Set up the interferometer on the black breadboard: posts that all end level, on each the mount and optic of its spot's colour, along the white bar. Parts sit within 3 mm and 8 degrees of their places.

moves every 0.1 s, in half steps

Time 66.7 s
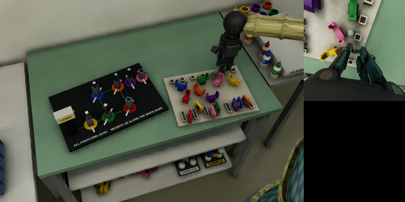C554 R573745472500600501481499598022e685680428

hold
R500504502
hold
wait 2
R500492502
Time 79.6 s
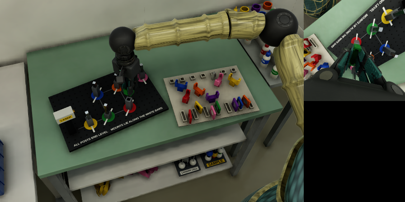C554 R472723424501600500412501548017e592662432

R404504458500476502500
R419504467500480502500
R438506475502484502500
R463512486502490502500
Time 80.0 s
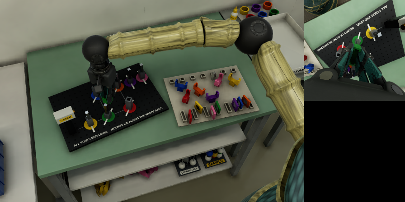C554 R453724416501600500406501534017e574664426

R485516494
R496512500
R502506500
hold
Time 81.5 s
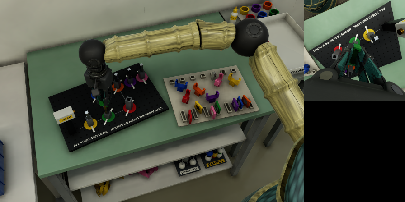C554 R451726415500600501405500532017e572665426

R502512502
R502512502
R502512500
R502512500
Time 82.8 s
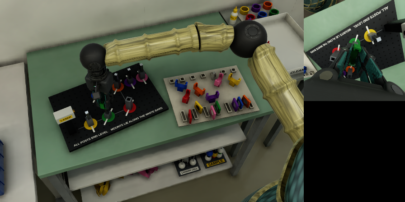C554 R451730415500600500405500531026e572667427

hold
hold
hold
R502490500
R502476500
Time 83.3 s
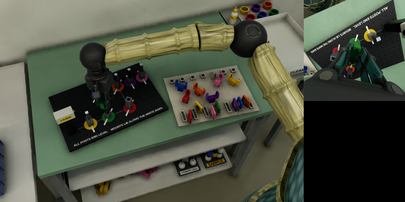C554 R451728415500600500405500531026e572667427

R502460500
R502454500
R508464505500498500500
R521480510500496500500
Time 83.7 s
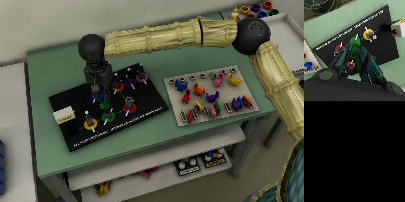C554 R453720415500600500405500530026e573663425

R546494523500488500500
R569500533500480500500
R588500541498476500500
R600502547498472500500
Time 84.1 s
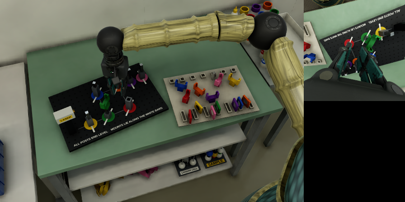C554 R468719423500600500401500516026e586663431

R603502549498472500500
R605502549500470500500e604516529
R605502549500470500500e602520525
R603502549498470498500
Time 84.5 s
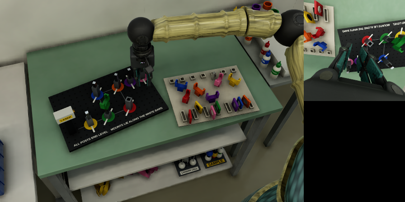C554 R488719432499600501400499496026e609666438

R603502549498472498500
R603504549500470498500
R605504549500470498500
R603504549500472498500
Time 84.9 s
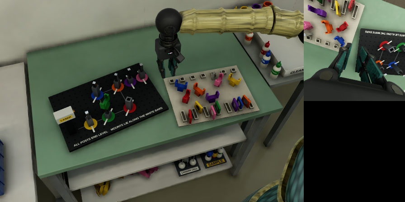C554 R513719444500600501404500471026e631670440

R601512549498472500500
R598522546498472500500e593534498
R594538546500472498500e589538495
R592550544500474498500e581538492
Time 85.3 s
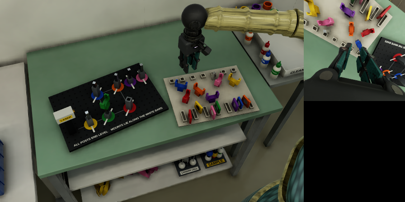C554 R534725454499600500412500452026e651676439

R590558544500474498500e582540488
R588562541500474500500e578540486
R584560541500476500500e572536483
R577556536500478500500e564532483
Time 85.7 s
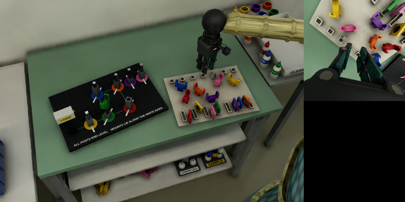C554 R553737463499600500423499436026e669685436

R557544528500484498500e546526487
R534528518500490498500
R515516510
hold
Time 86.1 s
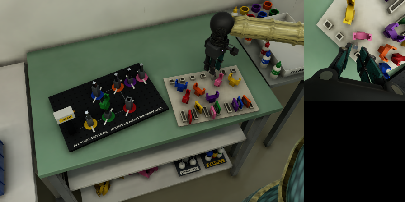C554 R560742467500600500427500431026e676689434

R500502502500500500500
hold
R498504502
R500512502500504500500
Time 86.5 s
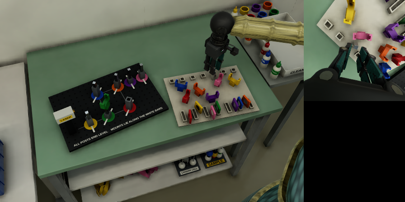C554 R560742467499600501427500431026e676689434

R502520502500506500500
R502524502
R500524502
R498524502
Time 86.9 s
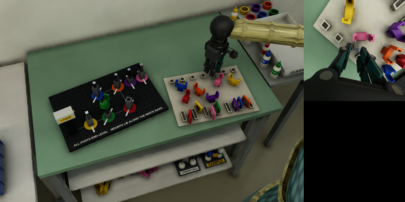C554 R560747467499600501426500433026e676691434

R498522502
R500516500
R500510500
hold
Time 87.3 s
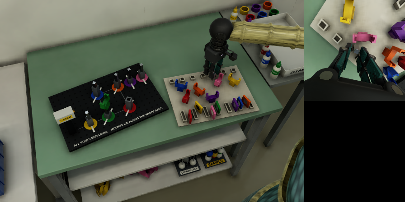C554 R560749467499600501426500433026e677692435

R498504502500500500483
hold
hold
hold
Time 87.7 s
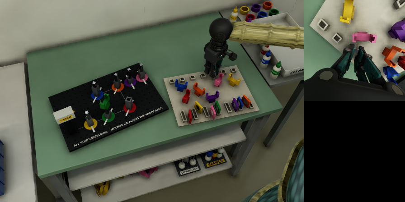C554 R560749467499600501426500433011e676692435

hold
R500504502500500500497
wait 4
R498506502
hold
hold
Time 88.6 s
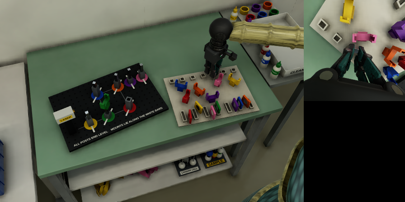C554 R560749467499600501426500433011e676692435

R498496502
R498482502
R494458499500502500500
R486440495500504500500
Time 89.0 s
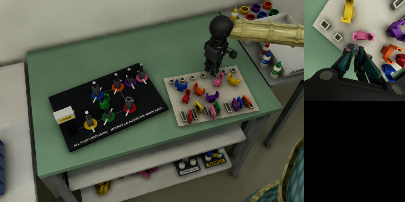C554 R559744467499600501425500434011e676690434

R465430486500512500500e471472507
R444432478500520500500
R425442470500526500500
R413450465500530500500
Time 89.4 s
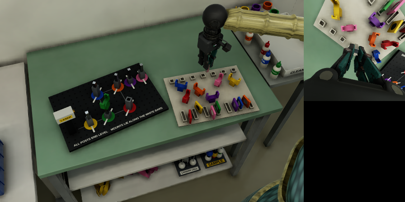C554 R548729462499600501417500444011e666682437

R403468462500532500500
R398484459500534500500
R398498457498536500500e408478514
R398500459500536500500e404484512
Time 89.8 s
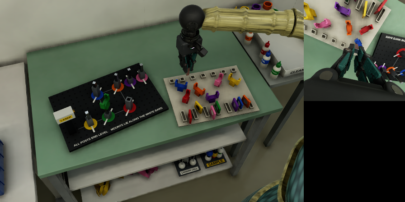C554 R527724453500600500405500467011e647675440

R398504459500536500500
R396504457500536502500
R398502457500536502500
R398502457500536500500
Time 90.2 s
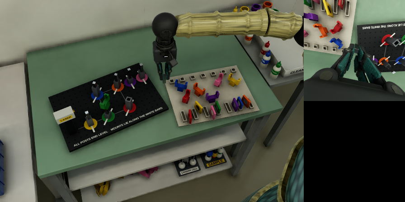C554 R505724443500600500400500494011e625671440

R398504457500536500500
R398508459502534502500
R405518462502532502500e409498488
R417526465500530502500
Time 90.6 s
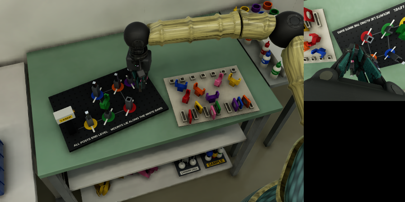C554 R483726433501600501402500520011e603668437

R442528476500522502500
R465526486500514502500
R486514497
R498506500
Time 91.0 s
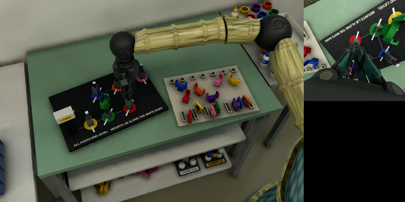C554 R473731429500600500405500532011e594670436

hold
hold
hold
hold
R504500502
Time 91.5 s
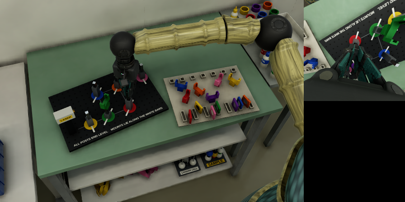C554 R473731429500600500405500531011e594670436

hold
hold
R502500500
hold
hold
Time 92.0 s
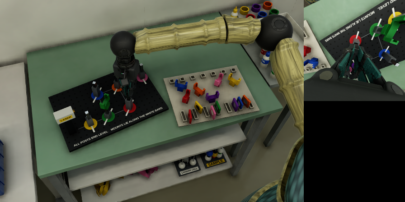C554 R474730429500600500405500531011e594669436

R502506500
R502510500
R502512500
R500512502
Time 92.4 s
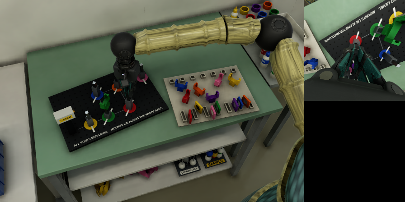C554 R474732429500600500405500531011e594670436

R500512502
R502512500
R502516500
R502514502
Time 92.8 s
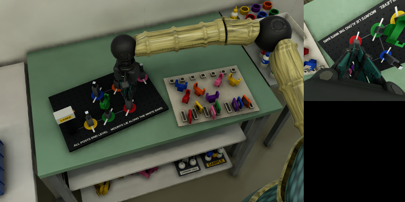C554 R474734429500600500405500531011e594671437

R502512502
R502512500
R502514500
R502514502
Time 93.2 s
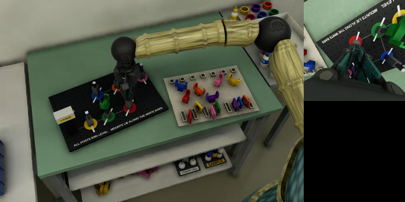C554 R474736429500600500405500531011e594672437

R502510502
hold
hold
R502504500500500500509
hold
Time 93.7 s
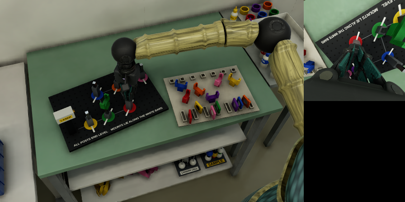C554 R474737429500600500405500531011e594673437

hold
R500502502
hold
hold
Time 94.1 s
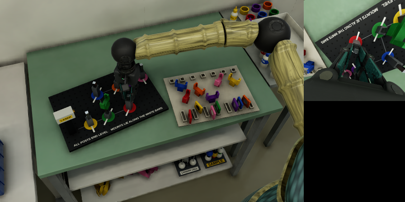C554 R473738429500600500405500531020e594673437

hold
R502492500
R502480500
R502466502
R506460503500502500500
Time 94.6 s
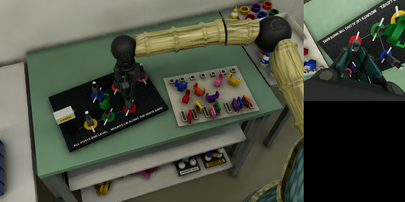C554 R474733429500600500405500531020e594671436

R518472504500510500500
R533488508500518500510
R553498514500526500500
R568500519500534500500
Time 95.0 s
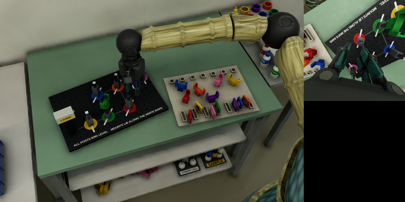C554 R480729431500600500410500543030e601667437

R574500520500538500500
R577502518498538500500
R575502518498538500500e572498506
R574502520500538500500
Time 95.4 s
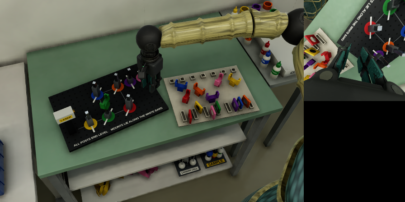C554 R496729435499600500426499567030e617666438

R574502520500538500500
R573502518500538500500
R573502518500538498500
R574502520498538498500
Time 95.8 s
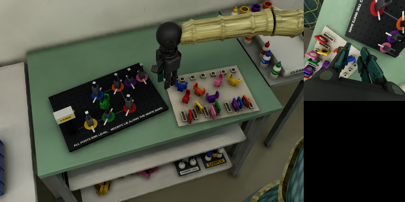C554 R512729439499600501448499585030e633664438

R572502520498538500500
R574504520500538500500
R573502518500538498500e570504489
R571502517500538498500
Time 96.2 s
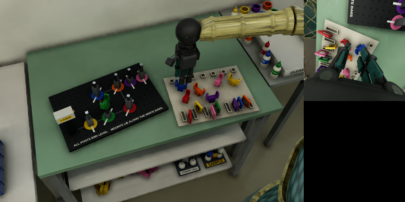C554 R528728443499600501475499597030e649664436

R572504520498538500500
R572502520498538500500
R573502518500538500500
R571504517500538498500
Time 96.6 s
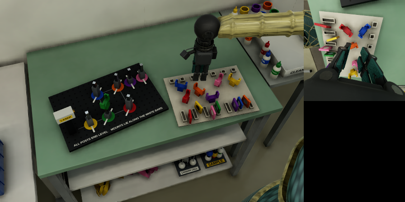C554 R544728447499600500503500600030e664666432

R570502519500538498500
R572502520500538498500
R572504520500538500500e565516477
R571508517500538500500e561522478
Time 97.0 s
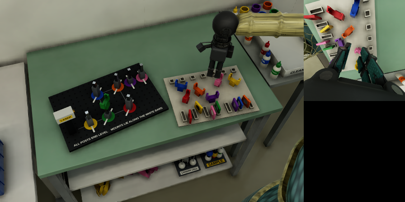C554 R560728451499600501532500595030e678668427

R570518519498536498500e559524478
R572530520498538498500
R571544517500538500500
R567554517500536500500
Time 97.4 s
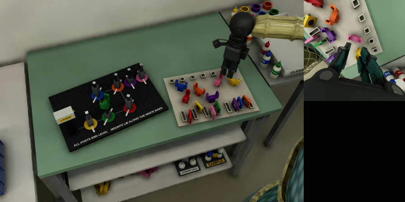C554 R576734455500600500558500582030e692674422

R551544513500526498500
R531530509500516498500
R514514505500508500500
R504508502
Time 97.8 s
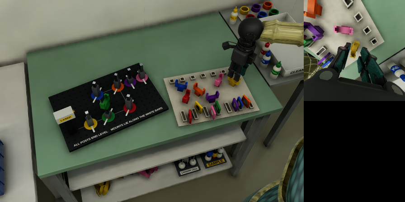C554 R584740457500600500569500573030e698678419

hold
hold
hold
hold
R498502502
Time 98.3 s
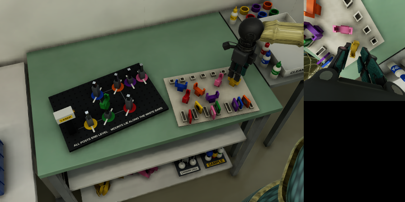C554 R584741457500600500569500573030e698679419

R496504502
hold
hold
hold
R498512500500500498500
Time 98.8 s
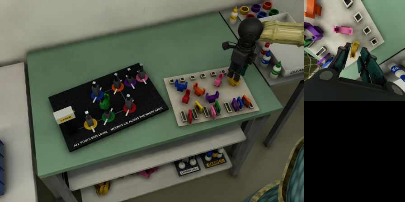C554 R583741457500600500569500573030e698678420

R498524500502500498500
R498530502
R500530502
R500528502
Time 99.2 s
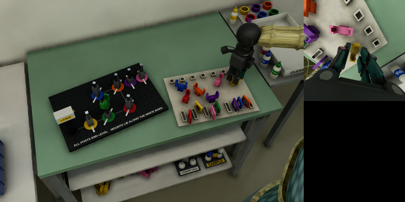C554 R583747457501600501569499573030e697679420

R500526502
R498520502
R498514502
hold
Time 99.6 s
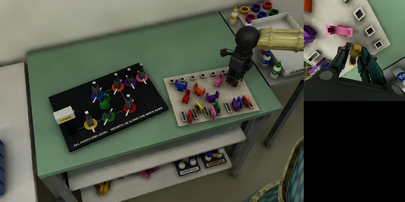C554 R583750457501600501569499573030e697680421

hold
R500502500500500500482
hold
hold
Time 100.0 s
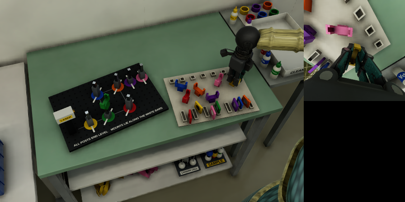C554 R583750457500600501569499573016e697680421

hold
hold
hold
R498492502
R496478502
